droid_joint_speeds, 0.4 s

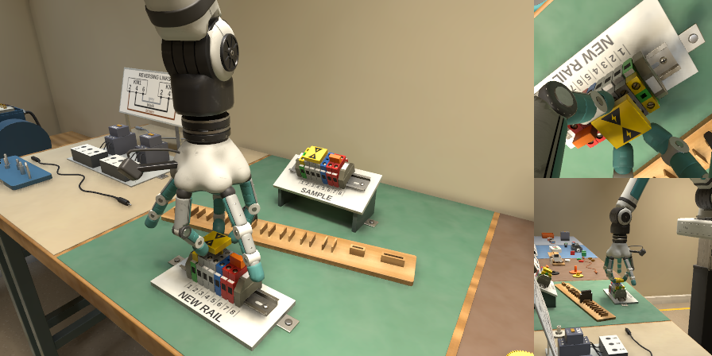R joints 8 41 110 0 29 16, 547 -71 936, 0 0 -100, 92 -40 0, 35, tips 0 -25 147, 102 -34 138, 15 21 147, -15 21 146, -102 -33 138. Torso joints 812. Camera 144 -244 1220, 89 21 -41, 23 -97 -1

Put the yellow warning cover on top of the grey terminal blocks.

[0.01, 0.00, 0.00, 0.00, 0.00, -0.01, 0.87, 0.000, 0.000, 0.000, 0.000, 0.000, 0.000, 0.000, 0.000, 0.000, 0.000, 0.000, 0.000, -0.002, 0.000, -0.002, 0.000]
